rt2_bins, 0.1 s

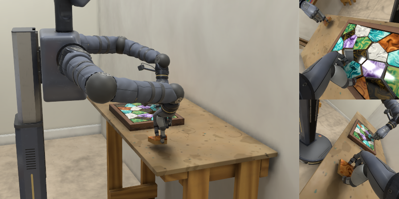R 374 -325 44, 0 -3 -100, -4 100 -3, 28, tips 15 16 124, 15 75 125, 7 44 69, -10 40 61, -21 40 55. L 481 65 39, 8 24 -97, 28 93 25, 34, tips 15 -13 124, 15 -80 125, 6 -45 64, -10 -41 58, -22 -41 52. Base. Camera -54 -1759 623, 25 93 -28, 97 -26 1

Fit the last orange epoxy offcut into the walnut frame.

0 132 142 138 120 128 104 220 128 128 128 128 128 128 128 128 128 128 128 128 128 128 128 128 129 134 128 128 128 153 128 129 128 128 127 128 128 128 128 128 128 128 128 128 128 128 128 128
